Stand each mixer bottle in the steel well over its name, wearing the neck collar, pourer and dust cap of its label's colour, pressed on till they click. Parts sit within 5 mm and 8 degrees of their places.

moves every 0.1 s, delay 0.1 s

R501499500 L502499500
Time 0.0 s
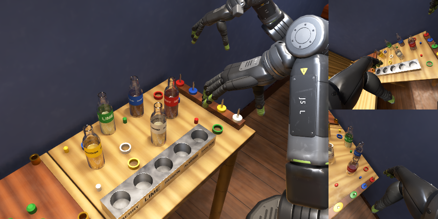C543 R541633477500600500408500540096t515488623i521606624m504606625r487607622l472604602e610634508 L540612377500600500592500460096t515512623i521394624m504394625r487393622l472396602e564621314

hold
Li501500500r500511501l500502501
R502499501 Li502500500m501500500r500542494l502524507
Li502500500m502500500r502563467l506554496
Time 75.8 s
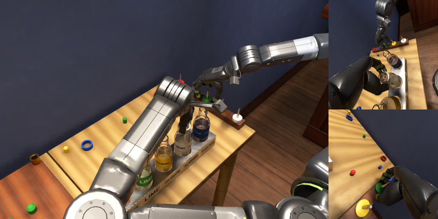C543 R542683465494600503408493539045t515517625i524577626m506577625r490540566l479539559e645621453 L515655400499600499477499403030t515476624i524431625m506431625r490457556l478458551e474616308

R500502499 L501504500
L501504499
hold
L501502499
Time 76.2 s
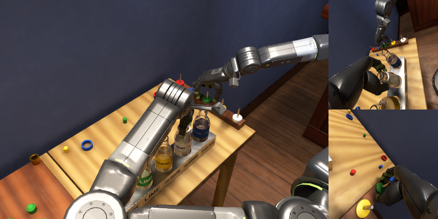C543 R542684465494600503408493539045t515517624i524577626m506577625r490540566l479539559e644622453 L515657400499600499477499403030t515476624i524431625m506431625r490457556l478458551e474617308

L501499500
hold
hold
hold
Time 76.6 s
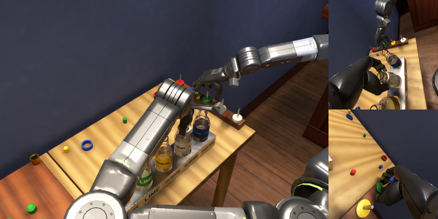C543 R542684465494600503408493539045t515517624i524577626m506577625r490540566l479539559e644622453 L515657400499600499477499403030t515476624i524431625m506431625r490457556l478458551e474617308

hold
Li497509498m501506498
Rt500505500i500495500m500496500 Lt500491498i498505499m501504499
Rt500510500i500490500m500490500 L501499499t500498500i500501500m500501500
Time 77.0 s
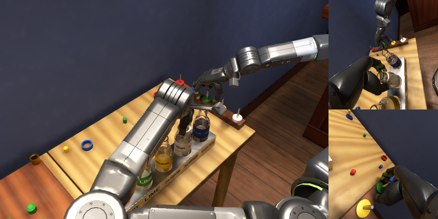C543 R542684465494600503408493539045t515517624i524577626m506577625r490540566l479539559e644622453 L515657400499600499477499403030t515476624i524431625m506431625r490457556l478458551e474617308

Rt500512500i500487500m500488500 Lt500501500i501499500m499499500
R501500500t500512500i500487500m500488500 Lt500501500i501499500m499498500
Rt500502499i500499499m500500499 L501494500t500502500i500498500m500498500
Rt501512497i499497498m500498498r500500498l500500499 L501484500t500502500i500497500m500497500
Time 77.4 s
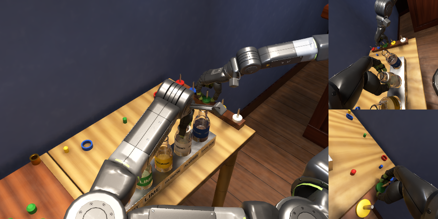C543 R542684465494600503408493539027t515524625i524565627m506566626r490540566l479539559e644622453 L515656400499600499477499403034t515478624i525429625m506429625r490457556l478458551e474616308

Rt502521493i498493496m500494496r500500497l501500497 L499472500500499500500t500507500i500492500m500493500r500502502l500501502
Rt502524492i498489496m500491496r500500497 L495463500500497500500i500493500m500494500r500501504l500501503
R500495500i498489497r500500497l501501497 L485460500500495500500r500502507l501503504
R500483500t502523493i498487497m499489497r500500497 L471466501500492500500i499499500l501501505
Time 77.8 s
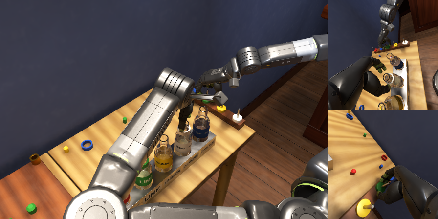C543 R542684465494600503408493539025t515526624i524567625m506567624r490540563l479539557e645622453 L513645400499600499480499402047t515484624i525422625m506422625r490458559l478459553e474612309

R497471495500499500500r500500497l500500498 L459474502500489500500m500499500r500500504
R491464484500497500500r500500497l500500498 L452481502500487500500r500500502l500500503e501496493
R485464471500494500500 L449485501500486500500r500500502e501496493
R480466462500492500500r500501497l500501498 L448488501500486500500l500500502e501496496
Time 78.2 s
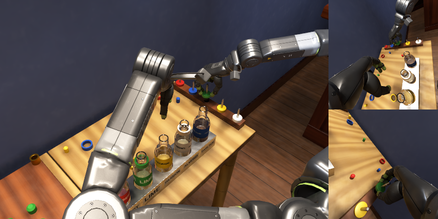C543 R539673461494600503407493537025t515526624i523566625m505566625r490540559l479540554e642615453 L496635402500600499496499400049t515485624i524421625m506421625r490459564l478461558e475610306

R477469458500492500500 L449489502500485501500r500500502
R476470456500491500500 L449490503501485501500r500501501l501500501
R476470457500490500500r500501499l500501499 L450489503501486501500
R477472457500489500500 L450489502500486501500
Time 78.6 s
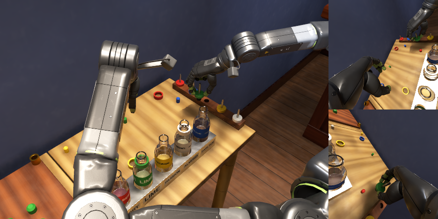C543 R529660444494600502403493525025t515526624i523566625m505566625r490541557l479541552e632609451 L474631403501600500517500401049t515485624i524421625m506421625r490460566l479461560e475609306

R476472456500489501500 L451489503500487501500
R476474456500489501500r499501499l500500499 L454492503500489501500
R475475455500489500500 L460496502500492501500
R475479454499489500500e467488483 L474503501501495501500e500497506
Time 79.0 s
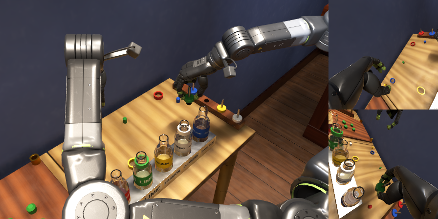C543 R518649426493600502401493509025t515526624i523566625m505566625r490542556l478542551e620604446 L453627404501600499533499406049t515485624i524421625m506421625r490460566l479461560e475608311

R475480453499489501500 L487506501501497501500e500499501
R475482452500489501500 L496504500
R475485452500489500500
R474488453500489500500
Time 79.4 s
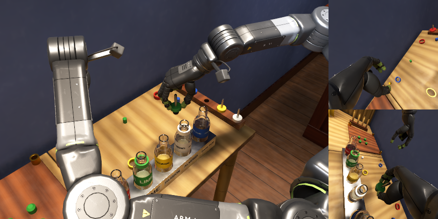C543 R507642406493600500400493493025t515526624i523566625m505566625r490542556l478542551e605600437 L447630405500600500537500407049t515485624i524421625m506421625r490460566l479461560e475608311

R473490452500490501500 L502498500
R474491451500491501500
R474492451500491501500t501523493m501490496r500501500
R475494454500492501500
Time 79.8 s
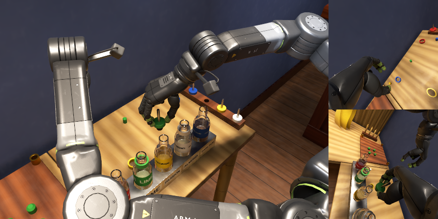C543 R495638386493600499402493479025t515526624i523567625m505566625r490542556l478542551e590600425 L447630405500600500537500407049t515485624i524421625m506421625r490460566l479461560e475608311

R479499461500494501500
R487505474
R495509487500498500500
R499506496
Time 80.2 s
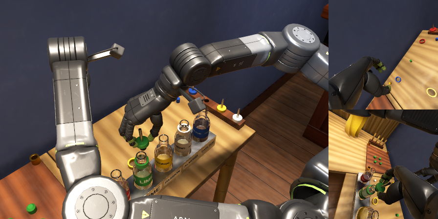C543 R486639372493600499404493472025t514526624i524566625m506566625r490543556l478542551e582602416 L447630404500600500537500407049t515485624i524421625m506421625r490460566l479461560e475608312

hold
hold
hold
hold
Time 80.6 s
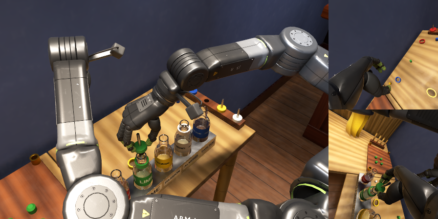C543 R486641372494600499404493471025t514526624i524566625m506566625r490543556l478542551e582602415 L448629405500600500537500407049t515485624i524421625m506421625r490460566l479461560e475608311

R502499499
hold
L503498500
hold
hold
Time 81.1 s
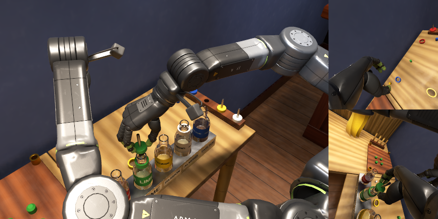C543 R486641372493600499404493471025t514526624i524566625m506566625r490543556l478542551e582602415 L448629405500600500537500407049t515485624i524421625m506421625r490460566l479461560e475608311

hold
R502499500
R502501500500500501500
R502504500
R502505500500500501500
